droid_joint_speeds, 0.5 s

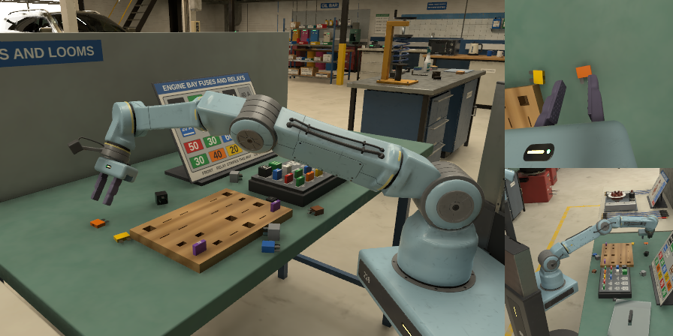R joints 17 67 -31 37 37 91 68, 779 -230 66, 41 38 -83, 68 -73 0, 36. Torso joints 481. Base. Camera 576 676 429, -16 -93 -33, -99 17 0

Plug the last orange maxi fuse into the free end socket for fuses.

[0.00, 0.02, 0.01, 0.01, 0.01, -0.03, 0.00, 0.50, 0.000, 0.000, 0.000, 0.000]
